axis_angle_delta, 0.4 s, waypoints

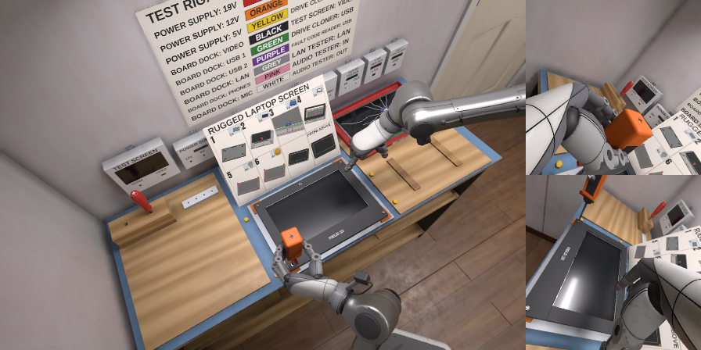R 676 -135 963, 0 -14 -99, 28 95 -13, 71, tips 9 -10 133, 16 107 136, 6 47 80, -11 43 72. L 550 192 1004, 93 -22 -30, -22 -98 1, 36, tips 14 -21 134, 25 -73 135, 7 -73 134, -12 -73 131. Base. Camera 339 298 1726, 51 -17 -85, -46 -88 -10

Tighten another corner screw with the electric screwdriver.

right position: 0.3 -1.0 -0.1; rotation: 0.00 -0.17 -0.99 2.0; gripper: 7.0; thumb: -0.1 0.0 0.0; index: 0.0 0.4 -0.2; middle: 0.0 0.0 0.0; ring: 0.0 0.0 0.0
left position: 0.2 0.0 0.1; rotation: 0.09 0.21 0.97 4.7; gripper: 2.1; thumb: 0.6 -4.6 -1.8; index: -0.3 2.4 -0.8; middle: -0.1 1.1 -0.3; ring: 0.0 0.5 -0.1
base: 0.0 0.0 0.0
